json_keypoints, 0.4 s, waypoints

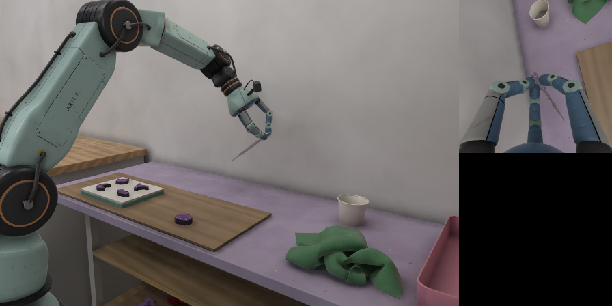R 588 -86 191, 25 -56 -79, -67 48 -56, 5, tips 0 -9 144, 14 7 146, -6 2 144. Camera -215 -677 357, 72 65 -22, 67 -74 1
{"arm": {"points": [557.3, -18.4, 286.0, 596.0, -91.8, 198.4, 579.3, -79.8, 184.5], "thumb": [0.0, -9.4, 144.2], "index": [13.7, 6.9, 145.6], "middle": [-6.3, 2.0, 144.0]}}

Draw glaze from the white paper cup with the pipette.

{"arm": {"points": [562.6, -91.8, 282.4, 603.0, -171.8, 202.0, 589.7, -163.5, 189.5], "thumb": [0.0, -2.5, 140.5], "index": [-2.6, -2.7, 135.6], "middle": [6.4, 0.8, 137.2]}}
